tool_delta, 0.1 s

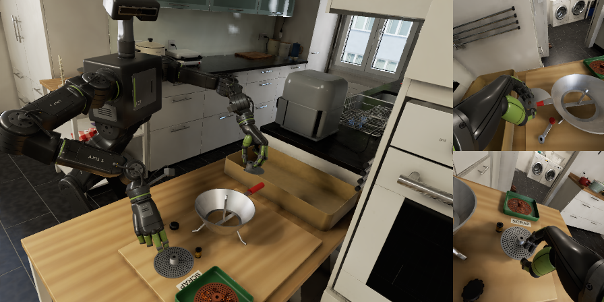R -125 656 663, 22 97 6, 40 -4 -91, 22, tips 16 30 123, 24 68 125, 6 66 124, -10 40 65, -21 39 59. L 141 511 935, -15 93 -35, -88 3 47, 20, tips 15 -29 124, 23 -64 125, 5 -64 125, -10 -43 56, -22 -42 51. Base. Camera 1527, 5 45 89, 99 -10 0

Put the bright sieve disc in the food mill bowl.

R513520492501500500509t499494501i500501500m500503501r500500501l500500501 L500501498500500500485t502484495i499507498m501507498r500500500l501501501 B500500500
